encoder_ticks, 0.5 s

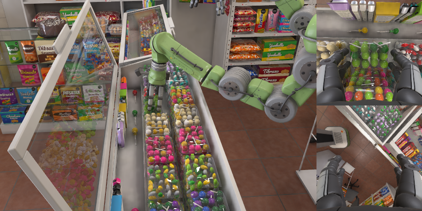R joints -10 96 25 1 108 164 117, 662 -79 437, 5 6 -100, 100 0 5, 126, tips 18 -74 147, 18 74 147, -18 74 147, -18 -74 147. L joints 13 22 67 26 123 137 -112, 623 339 152, 11 10 -99, 71 -71 0, 100, tips 18 59 149, 18 -57 149, -18 -57 149, -18 59 148. Torso joints 823. Camera -126 1151 832, 56 -63 -54, -75 -66 -1
1931,3137,2330,2065,3280,3919,3376,126,18,-74,147,18,74,147,-18,74,147,-18,-74,147,2192,2301,2814,2341,3450,3612,778,100,18,59,149,18,-57,149,-18,-57,149,-18,59,148,823

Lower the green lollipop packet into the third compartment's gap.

1931,3135,2335,2062,3280,3920,3376,126,18,-74,147,18,74,147,-18,74,147,-18,-74,147,2192,2271,2777,2384,3484,3564,814,85,18,48,150,18,-37,150,-18,-36,150,-18,35,149,824
